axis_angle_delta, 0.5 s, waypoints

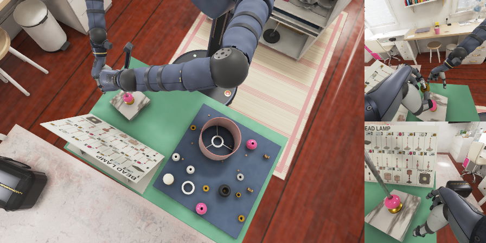R 571 -49 69, -13 56 -82, 97 23 0, 59, tips 15 -4 125, 15 97 125, 6 43 75, -10 41 66, -22 39 59. L 542 54 264, -27 -32 -91, -76 64 0, 11, tips 18 -28 107, 18 -64 108, 7 -45 63, -10 -42 56, -22 -42 51. Base. Camera 602 554 1081, -18 -24 -95, -80 60 0

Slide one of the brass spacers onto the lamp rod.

right position: 0.0 0.0 0.0; gripper: 5.9; thumb: 0.0 0.0 0.0; index: 0.0 -0.1 0.0; middle: 0.0 0.0 0.0; ring: 0.0 0.0 0.0; little: 0.0 0.0 0.0
left position: 0.1 0.0 -12.3; rotation: -0.15 -0.88 0.46 0.1; gripper: 0.0; thumb: 0.0 -0.6 -0.3; index: 0.1 0.8 -0.3; middle: 0.0 0.0 0.0; ring: 0.0 -0.1 -0.1; little: 0.0 0.0 0.0
